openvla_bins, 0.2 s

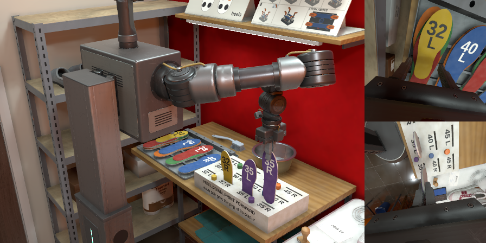R 318 126 1477, 4 92 39, 80 -26 53, 4. L -78 45 2236, 3 92 39, 64 28 -71, 67. Base. Camera 1722, -4 -92 -39

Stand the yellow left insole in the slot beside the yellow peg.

128 129 129 128 128 128 1 128 130 129 128 128 128 155 128 128 128
